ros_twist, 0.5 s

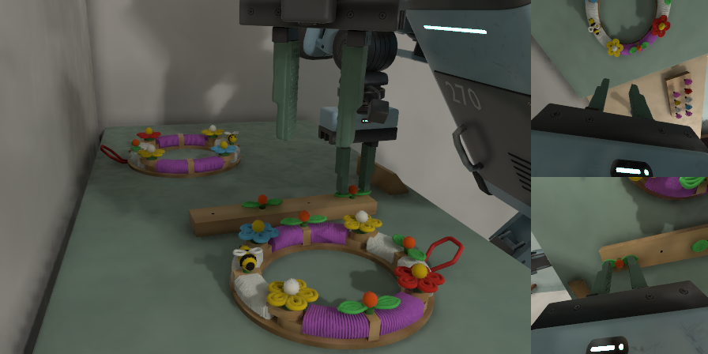R 293 -26 47, 0 1 -100, 98 19 0, 29. L 444 304 220, 1 0 -100, -87 49 -1, 36. Base. Camera 533 656 305, -13 -93 -33, -99 14 2

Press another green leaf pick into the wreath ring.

right_twist: {linear: {x: 0.000, y: 0.000, z: -0.005}, angular: {x: 0.00, y: 0.00, z: 0.00}}
right_gripper: {position: 0.000}
left_twist: {linear: {x: 0.000, y: 0.000, z: 0.000}, angular: {x: 0.00, y: 0.00, z: 0.00}}
left_gripper: {position: 0.036}
cmd_vel: {linear: {x: 0.000, y: 0.000}, angular: {z: 0.000}}
